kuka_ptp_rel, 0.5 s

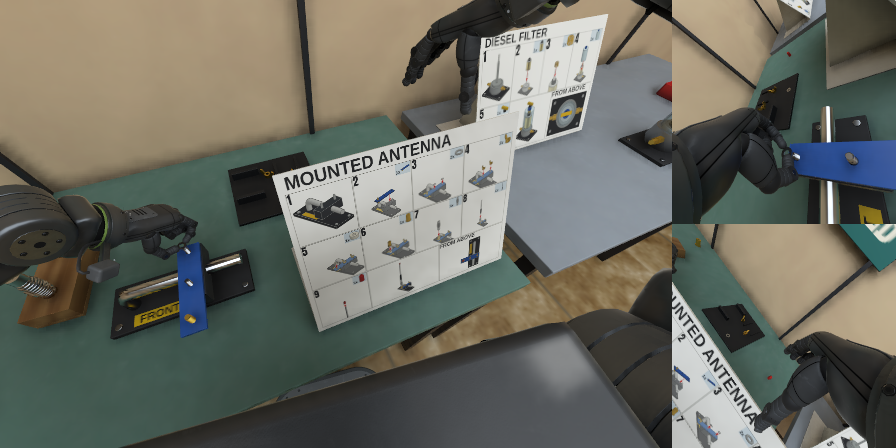R joints 140 71 -110 120 -77 72 -154, 440 -241 320, 0 1 -100, 91 42 0, 81, tips 13 -10 103, 18 89 104, 3 90 105, -11 90 102, -24 88 86. L joints 63 74 -68 131 75 -55 12, 422 197 101, 0 0 -100, -70 72 0, 4, tips 14 -26 91, 15 -49 92, 5 -38 54, -9 -35 48, -18 -34 44. Torso joints 712. Base. Head -14 55. Camera 123 -17 511, 56 -14 -82, -24 -97 0

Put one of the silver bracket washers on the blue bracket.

R: PTP_REL {A1 0.03, A2 0.02, A3 0.01, A4 0.05, A5 0.01, A6 0.03, A7 0.03}
L: PTP_REL {A1 -0.85, A2 -0.26, A3 -0.44, A4 -0.02, A5 -1.29, A6 0.69, A7 0.39}
L: GRIP(0.0)
